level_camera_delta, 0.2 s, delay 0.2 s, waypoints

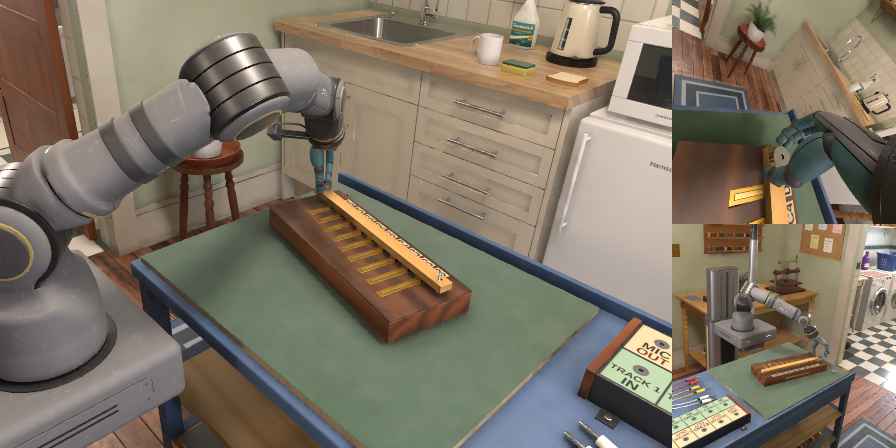R -5 451 946, 2 100 -3, 14 2 99, 34, tips 12 16 104, 20 63 105, 6 63 105. Base. Camera 540, 2 49 87, 100 -5 0

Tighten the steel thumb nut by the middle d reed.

R505497499502391503486t501505500i500491500m500491500 B500500500
